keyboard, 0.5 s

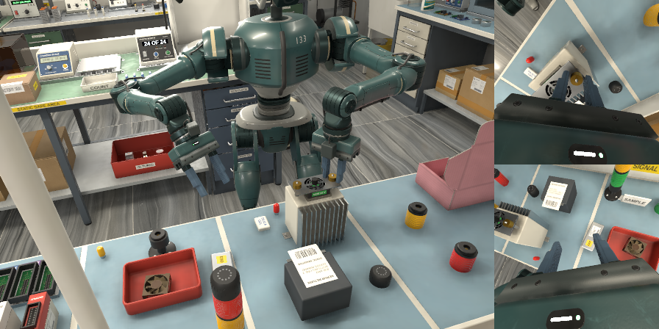R -109 529 712, 45 76 -46, -71 -1 -71, 60. L 195 574 792, 0 100 0, 77 0 -64, 29. Base. Camera 756, -3 55 83, 100 5 0

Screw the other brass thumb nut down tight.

L> d1 s1 q42
